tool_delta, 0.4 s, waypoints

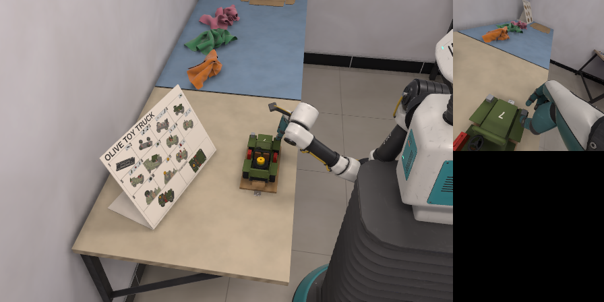R 186 990 1106, -31 95 7, 20 -1 98, 13, tips 15 27 124, 15 67 126, 7 43 74, -10 40 66, -21 39 60. Base. Camera 1877, -1 70 72, 100 1 0

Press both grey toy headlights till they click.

R506500486500500500499t500500500i500500500m500500500r500500500l501500500 B500500500
